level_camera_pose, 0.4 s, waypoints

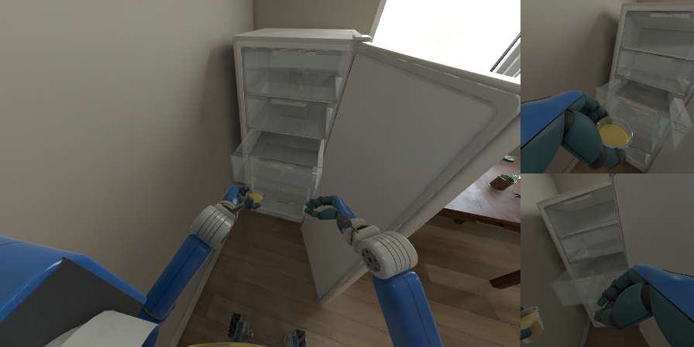R 151 439 317, -70 57 43, 52 0 85, 6, tips 15 36 125, 21 57 126, 4 57 126. L -26 464 374, 64 65 40, 52 1 -85, 43, tips 15 -17 124, 21 -76 125, 4 -74 125. Base. Head 12 43. Camera 782, 0 68 73, 100 0 0
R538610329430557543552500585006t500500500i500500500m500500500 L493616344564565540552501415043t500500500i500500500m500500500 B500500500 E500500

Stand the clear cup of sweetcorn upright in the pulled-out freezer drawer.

R538610330430557543552500585006 L493616344565565540552500415028t501492499i500505499m500503499 B578527478
